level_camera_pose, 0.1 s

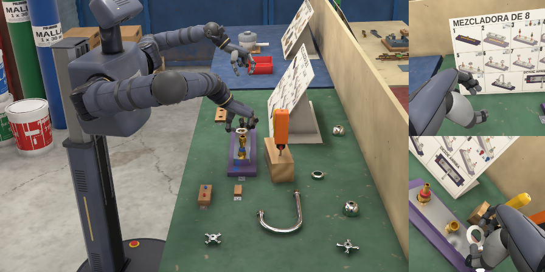R 89 735 1540, -1 100 0, 98 1 17, 22, tips 17 21 107, 17 71 108, 6 43 69, -10 41 60, -21 40 55. L 129 665 1974, 11 87 -48, -98 0 -22, 38, tips 15 -20 124, 23 -74 125, 6 -73 126, -10 -41 66, -21 -39 60. Base. Camera 838, -2 43 90, 100 6 0
R522684635499600500598501517022t500500500i500500500m500500500r500500500l500500500 L532666744511587452402500478038t500500500i500500500m500500500r500500500l500500500 B500500500

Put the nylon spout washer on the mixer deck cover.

R523689642500600500598500517018t500502499i500497499 L532666743t501500500r500500499l501500499
